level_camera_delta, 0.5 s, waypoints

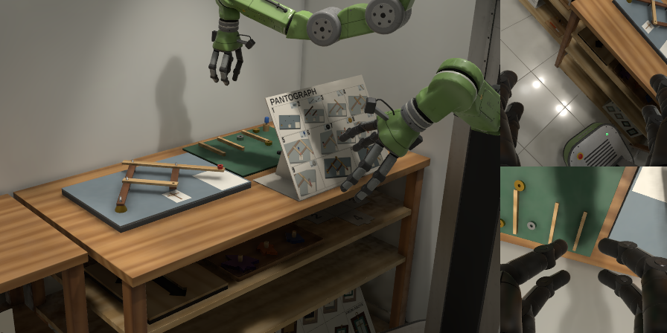R -62 540 2042, -5 100 9, -50 5 -87, 29, tips 18 -23 147, 18 22 147, -18 23 146, -18 -23 147. L 210 497 1240, -62 73 29, 8 -31 95, 126, tips 18 74 147, 18 -74 147, -18 -74 147, -18 74 147. Base. Camera 809, 1 38 93, 100 -2 0

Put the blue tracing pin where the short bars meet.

R576568663526538524501t500500500i500500500m500500500r500500500 L499500500500500500500 B500500500
